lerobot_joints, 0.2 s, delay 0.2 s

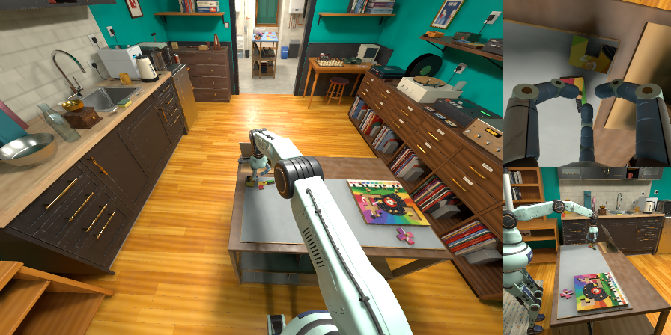R joints -16 68 40 -2 67 38, 659 199 875, -1 0 -100, 93 -36 -1, 25, tips 0 -21 132, 18 10 133, -18 10 132. Torso joints 309. Base. Camera 50 215 1563, 70 2 -72, 3 -100 0
{"j1.pos": -16.4, "j2.pos": 68.2, "j3.pos": 40.4, "j4.pos": -1.6, "j5.pos": 66.9, "j6.pos": 38.2, "grip.pos": 18, "thumb_x.pos": 0.0, "thumb_y.pos": -20.7, "thumb_z.pos": 132.3, "index_x.pos": 18.0, "index_y.pos": 10.2, "index_z.pos": 132.8, "middle_x.pos": -17.7, "middle_y.pos": 10.1, "middle_z.pos": 132.5, "t1.pos": 309.4, "forward.pos": 0.0, "left.pos": 0.0, "turn_left.pos": 0.0}

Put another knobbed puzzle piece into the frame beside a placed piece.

{"j1.pos": -16.3, "j2.pos": 68.0, "j3.pos": 40.6, "j4.pos": -1.5, "j5.pos": 66.8, "j6.pos": 38.1, "grip.pos": 18, "thumb_x.pos": 0.0, "thumb_y.pos": -20.3, "thumb_z.pos": 132.9, "index_x.pos": 18.1, "index_y.pos": 10.2, "index_z.pos": 132.9, "middle_x.pos": -18.7, "middle_y.pos": 10.4, "middle_z.pos": 131.8, "t1.pos": 309.4, "forward.pos": 0.0, "left.pos": 25.3, "turn_left.pos": 0.0}
